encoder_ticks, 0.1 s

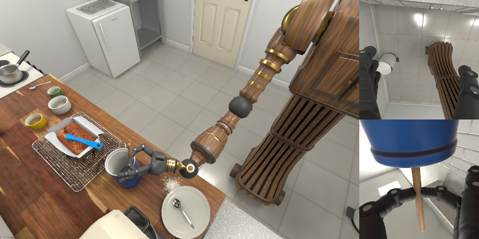R joints 34 9 46 -103 -57 20, 737 -527 209, 49 -85 20, 86 51 0, 5, tips 0 -14 128, 23 83 144, 0 9 130, -23 79 145. L joints -10 141 120 -47 57 -68, 436 370 398, 0 0 -100, 0 -100 0, 126, tips 0 76 145, 23 -74 147, 0 -74 147, -23 -74 147. Torso joints 925. Camera 875 -170 835, -50 -39 -78, -60 80 -2
2430,2147,2576,872,1395,2274,5,0,-14,128,23,83,144,0,9,130,-23,79,145,1934,3654,3419,1511,2702,1276,126,0,76,145,23,-74,147,0,-74,147,-23,-74,147,925

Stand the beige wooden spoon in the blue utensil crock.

2425,2145,2584,873,1394,2270,9,0,-16,128,23,85,142,0,12,130,-23,79,145,1935,3653,3419,1511,2702,1277,126,0,76,145,23,-74,147,0,-74,147,-23,-74,147,925
